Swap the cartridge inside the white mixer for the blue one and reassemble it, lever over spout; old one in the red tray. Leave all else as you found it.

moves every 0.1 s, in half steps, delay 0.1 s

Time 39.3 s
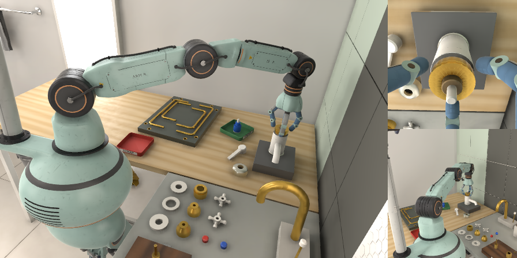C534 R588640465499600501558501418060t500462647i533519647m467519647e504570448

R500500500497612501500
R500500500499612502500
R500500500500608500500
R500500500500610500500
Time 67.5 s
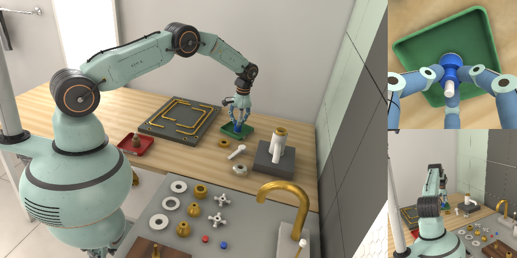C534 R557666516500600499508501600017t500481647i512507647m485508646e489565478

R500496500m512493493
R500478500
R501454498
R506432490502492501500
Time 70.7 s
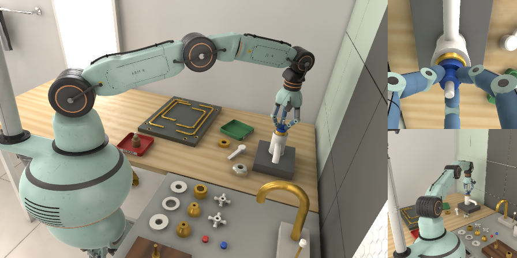C534 R587636466500600499434501575016t500482646i512507646m485508646e502566449

R500510500
hold
Rt500512495i487491492m513492493
Rt500513494i485490491m515491491
Rt500511495i488492493m512492493
R502502501500498500500t500504499i496497498m504497498
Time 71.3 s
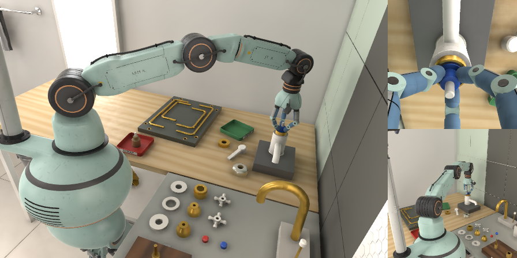C534 R587638466501600499434501575016t500482646i512507646m486508646e502566449

R502502501500496500500t500499500i501501500m499501500
R500502500500496500500t500497500i503502500m497502500
R500498500t500495500i504502500m496502500
R500480500t500482500i519511500m485509500
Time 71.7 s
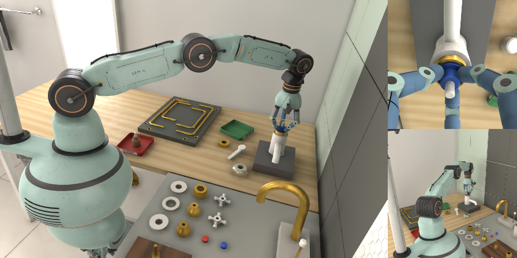C534 R587638466501600499432501573021t500479646i514508646m484510646e502566449

R500460500t500473500i528516500m476514500
R496446502500498500500t500480500i522513500
R486442508500492500500m488507500
R456460522500484500500
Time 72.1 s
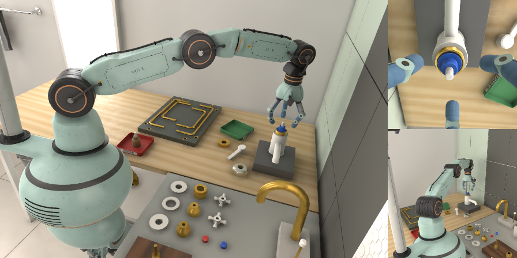C534 R587629466501600499431501572073t500454647i538522647m462522646e502564449

R426484536500478500500
R413510542500472500500
R415530542500470500500
R419548539499466502500
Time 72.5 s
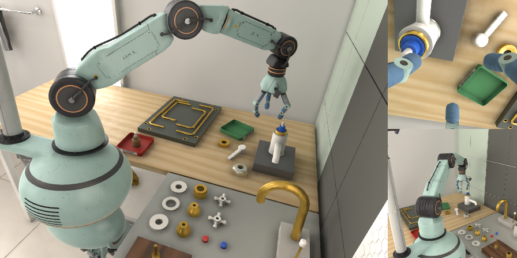C534 R571628474502600500419501559078t500453647i540523646m460524646e491544453

R424556535499464502500
R429560534502466501500
R432566533502466501500
R437570529500466500500
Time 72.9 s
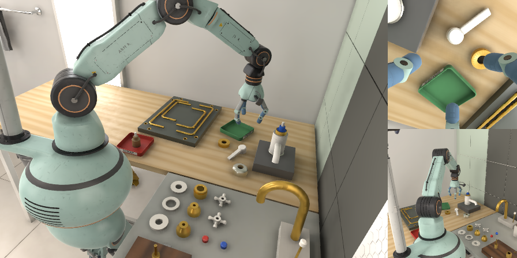C534 R555640482501600500407501536078t500453647i540524646m459524646e483535458

R443574528500468500500
R447576524500472500500
R454576521499476502500
R463564517500480500500
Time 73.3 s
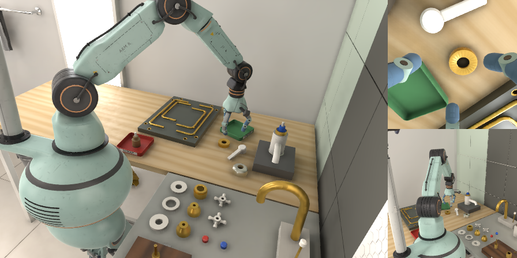C534 R543657488501600500401501513078t500453647i540524646m459524646e481536463

R476546511500488500500
R489524507
hold
R498500499502500501500
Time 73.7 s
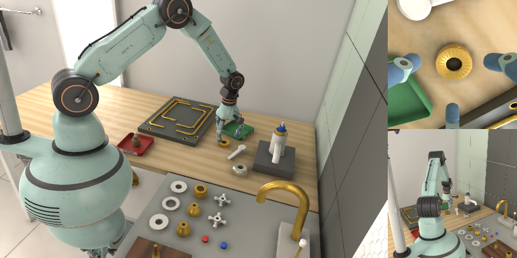C534 R539665490501600500400501505078t500453647i540524646m459524646e482540467

hold
R500500500500500500500
hold
hold
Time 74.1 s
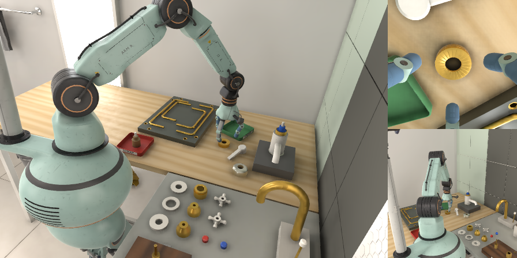C534 R539665490501600500400501505078t500453647i540524646m459524646e482540467

R501516498t500505500i496497500m504497500
R501532498
R501540498t500505500i496497500m504497500
R501538498t500505500i496498500m504498500
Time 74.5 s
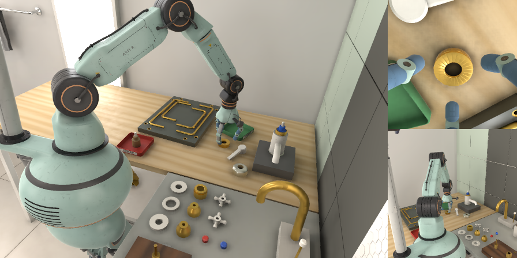C534 R539670490501600500400501505070t500458647i537521647m462521647e484542467

R500528500t500505500i496498500m504498500
R500518500t500505500i496498500m504498500
R500508500t500505500i496498500m504498500
Rt500505500i496498500m504498500
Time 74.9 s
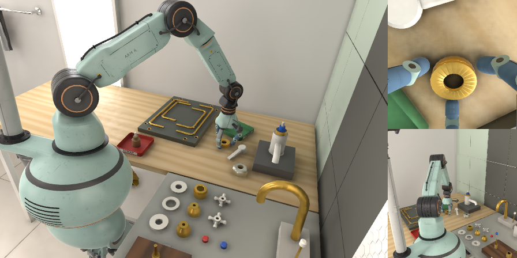C534 R539675490501600500400501505059t500464647i533519647m467519647e486546468

R500500500t500505500i496498500m504498500
Rt500505500i496498500m504498500
Rt500505500i496498500m504498500
Rt500500499i500499500m504498500
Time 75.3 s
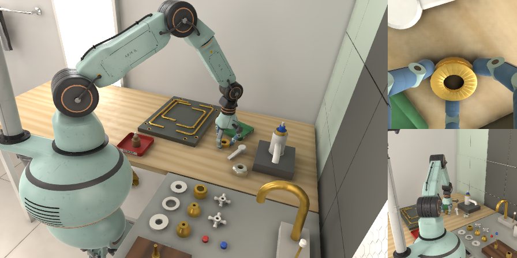C534 R539675490501600500400501505049t500469647i529517647m471517647e486546468

Rt500503499i497498499m503498499
Rt500509497i489493496m510494496
R500496500t500515495i481490493m516490493
R500478500t500517494i479489492m519489492
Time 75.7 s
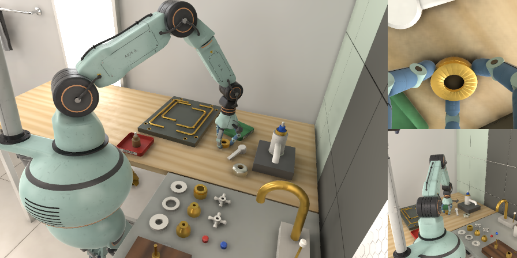C534 R539675490501600500400501505046t500471646i528516646m473516646e486546468

R501454498t500516494i480489492
R507428497
R516412493
R533406485
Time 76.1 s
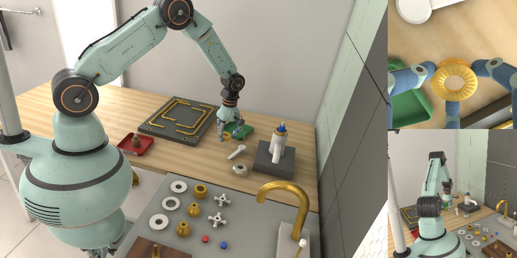C534 R540663489501600500400501505045t500472646i528516646m473516646e483541467

R550408477
R563418471
R573424465500498500500
R581434461
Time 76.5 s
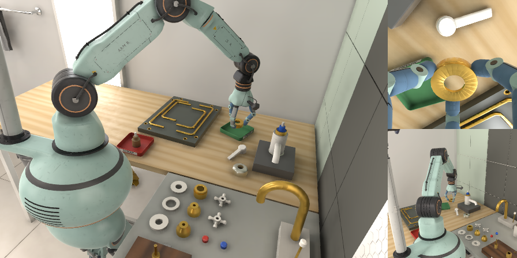C534 R551644484501600500400501505045t500472646i528516646m473516646e481534461

R584442460
R588448461
R592454458
R596462456
